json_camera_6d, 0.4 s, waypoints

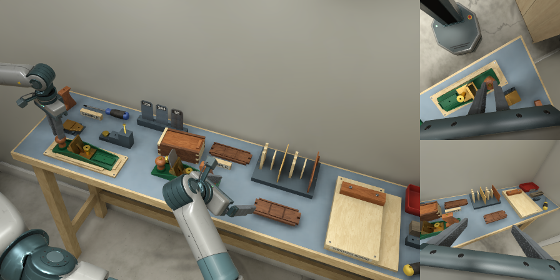R 68 154 1195, 52 12 84, 67 55 -49, 128. L -556 -24 1536, -4 69 72, -76 -49 43, 19. Base. Camera 1200, 4 -69 -72
{"right": {"position": [0.068, 0.154, 1.195], "rotation": [0.529, -0.823, -0.207, 0.669, 0.554, -0.495], "gripper": 0.128}, "left": {"position": [-0.556, -0.024, 1.536], "rotation": [-0.652, 0.528, -0.544, -0.757, -0.492, 0.431], "gripper": 0.019}, "base": [0.000, 0.000, 0.000]}

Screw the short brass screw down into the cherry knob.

{"right": {"position": [0.068, 0.154, 1.194], "rotation": [0.530, -0.823, -0.206, 0.669, 0.555, -0.494], "gripper": 0.128}, "left": {"position": [-0.556, -0.024, 1.536], "rotation": [0.336, 0.688, -0.643, -0.941, 0.214, -0.263], "gripper": 0.019}, "base": [0.000, 0.000, 0.000]}
